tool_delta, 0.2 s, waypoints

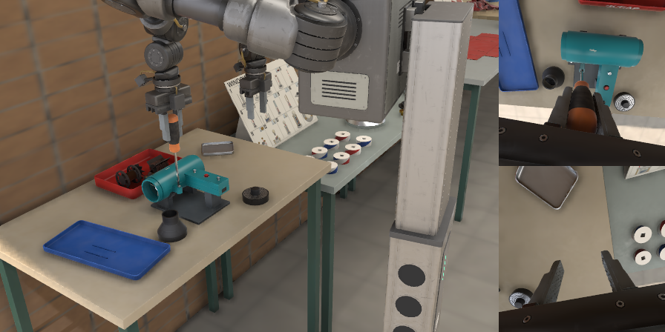R -4 640 1694, 0 100 -1, 60 0 80, 56. L -223 556 1342, -1 100 -1, 70 1 71, 29. Base. Camera 791, -2 44 90, 100 4 0

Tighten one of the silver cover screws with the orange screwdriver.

R500499499500500500500 L499501502499501613471 B500500500
